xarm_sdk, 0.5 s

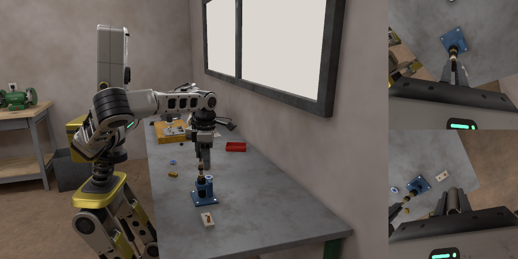R 438 -199 288, 0 0 -100, 0 -100 0, 24. L 393 38 212, 0 0 -100, 93 -37 0, 10. Base. Camera 504 -1006 662, -12 95 -30, 99 11 -5
right.set_servo_cartesian([438.4, -198.7, 287.6, 179.9, 0.1, -0.1])
right.set_gripper_position(188)
left.set_servo_cartesian([392.5, 38.4, 212.4, -179.8, 0.3, 68.3])
left.set_gripper_position(77)
base.move(0.0, 0.0, 0.0)

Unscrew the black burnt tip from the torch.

right.set_servo_cartesian([437.9, -198.7, 288.0, 179.9, 0.1, 0.0])
right.set_gripper_position(1)
left.set_servo_cartesian([392.7, 38.3, 214.5, -179.8, 0.2, 30.5])
left.set_gripper_position(193)
